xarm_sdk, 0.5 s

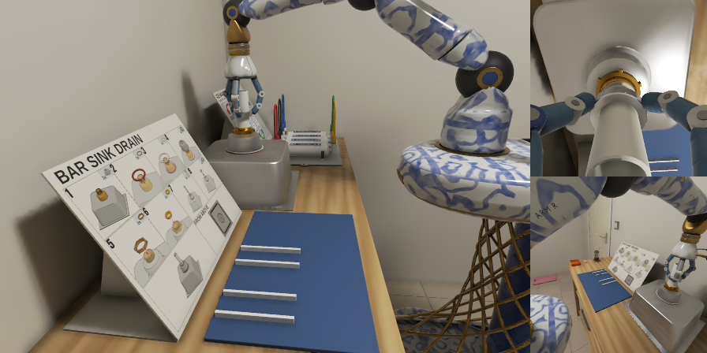R 649 -82 1041, 0 1 -100, -83 57 0, 51, tips 0 -34 146, 29 16 146, -29 17 147. Base. Camera 433 873 1202, 15 -92 -35, -99 -15 -4
arm.set_servo_cartesian([649.5, -82.0, 1040.9, 179.9, 0.4, -124.4])
arm.set_gripper_position(304)
arm.move_thumb(0.0, -33.9, 146.4)
arm.move_index(29.1, 16.4, 146.3)
arm.move_middle(-28.6, 16.5, 146.7)
base.move(0.0, 0.0, 0.0)

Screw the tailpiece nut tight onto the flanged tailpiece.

arm.set_servo_cartesian([649.9, -82.5, 1010.2, 180.0, 0.5, -124.4])
arm.set_gripper_position(217)
arm.move_thumb(0.0, -27.1, 144.7)
arm.move_index(21.2, 12.5, 144.3)
arm.move_middle(-19.9, 11.1, 143.6)
base.move(0.0, 0.1, 0.0)
